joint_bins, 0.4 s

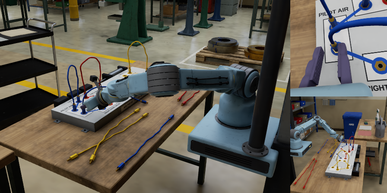R joints -72 75 -67 110 -16 -35 -81, 647 239 90, 85 2 -52, 2 -100 1, 26. Torso joints 570. Base. Camera -180 1164 685, 46 -79 -42, -86 -50 1

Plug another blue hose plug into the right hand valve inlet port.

146 79 132 158 72 82 115 93 128 128 128 128
